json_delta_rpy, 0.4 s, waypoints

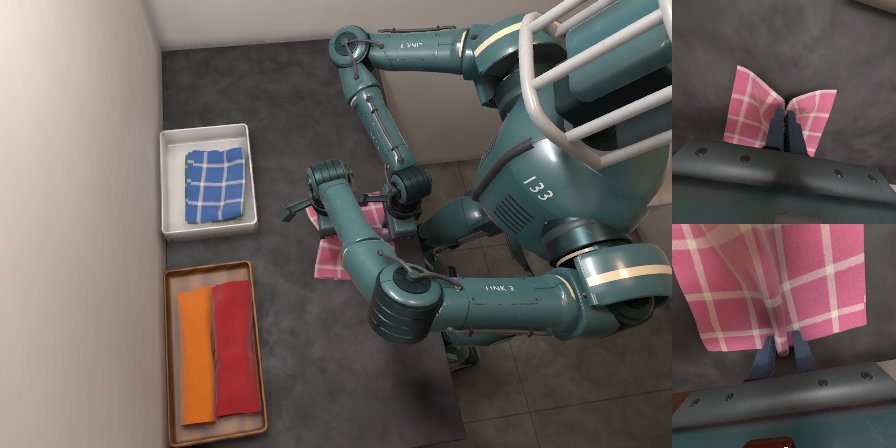R 261 -62 15, 5 0 -100, 1 -100 0, 25. L 400 -62 74, -5 0 -100, 0 -100 0, 4. Camera 511 372 1063, -12 -40 -91, -99 15 6

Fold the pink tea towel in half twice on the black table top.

{"right": {"position": {"x": 0.5, "y": -0.9, "z": -3.0}, "rotation": {"roll": -0.1, "pitch": -0.1, "yaw": -0.1}, "grip": 0.22}, "left": {"position": {"x": -1.3, "y": 0.3, "z": 6.5}, "grip": 0.00}}
